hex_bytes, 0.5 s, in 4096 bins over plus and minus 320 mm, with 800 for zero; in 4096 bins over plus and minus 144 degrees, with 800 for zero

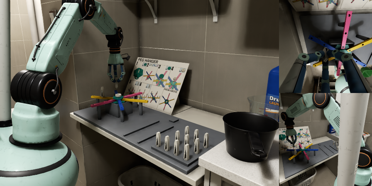R -138 298 1298, 0 100 -1, 19 -1 -98, 9, tips 0 -11 145, 11 6 146, -11 6 146. Base. Camera 479, -1 28 96, 100 2 0

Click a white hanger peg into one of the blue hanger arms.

7FE7F7838800800800FFF800800800800800800800800800800800800
